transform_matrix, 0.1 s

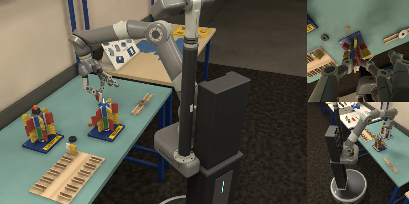R 492 277 231, -19 -15 -97, 10 -99 13, 3, tips 0 -14 175, 30 95 177, 0 12 177, -30 100 174. Base. Camera -800 831 986, 70 -49 -51, -58 -82 -1
matrix: 0.976 0.098 -0.193 0.492 0.070 -0.987 -0.145 0.277 -0.205 0.128 -0.970 0.231; gripper: 0.003; thumb: 0.000 -0.014 0.175; index: 0.030 0.095 0.177; middle: 0.000 0.012 0.177; ring: -0.030 0.100 0.174
base: 0.000 0.000 0.000

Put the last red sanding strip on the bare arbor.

matrix: 0.977 0.097 -0.192 0.492 0.069 -0.987 -0.144 0.277 -0.204 0.128 -0.971 0.226; gripper: 0.000; thumb: 0.000 0.004 0.166; index: 0.030 0.094 0.177; middle: 0.000 -0.017 0.161; ring: -0.030 0.100 0.175
